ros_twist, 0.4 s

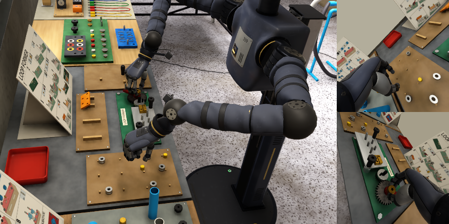R 487 -122 51, -1 0 -100, 77 63 0, 18, tips 14 30 124, 24 63 125, 6 64 125, -10 42 56, -22 41 51. L 555 333 111, 0 0 -100, -98 19 1, 19, tips 15 -23 124, 15 -71 126, 6 -44 74, -10 -41 66, -22 -39 60. Base. Camera 685 1109 890, -21 -77 -60, -97 21 8

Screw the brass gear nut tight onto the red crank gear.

right_twist: {linear: {x: 0.002, y: 0.000, z: 0.000}, angular: {x: 0.00, y: 0.01, z: -1.77}}
right_gripper: {position: 0.004}
right_thumb: {thumb_x: -0.002, thumb_y: -0.004, thumb_z: 0.003}
right_index: {index_x: 0.000, index_y: 0.000, index_z: 0.000}
right_middle: {middle_x: 0.001, middle_y: 0.003, middle_z: 0.002}
right_ring: {ring_x: 0.000, ring_y: 0.000, ring_z: 0.000}
right_little: {little_x: 0.000, little_y: 0.000, little_z: 0.000}
left_twist: {linear: {x: 0.000, y: 0.000, z: 0.000}, angular: {x: 0.00, y: 0.00, z: 0.00}}
left_gripper: {position: 0.019}
left_thumb: {thumb_x: 0.000, thumb_y: 0.000, thumb_z: 0.000}
left_index: {index_x: 0.000, index_y: 0.000, index_z: 0.000}
left_middle: {middle_x: 0.000, middle_y: 0.000, middle_z: 0.000}
left_ring: {ring_x: 0.000, ring_y: 0.000, ring_z: 0.000}
left_little: {little_x: 0.000, little_y: 0.000, little_z: 0.000}
cmd_vel: {linear: {x: 0.000, y: 0.000}, angular: {z: 0.000}}
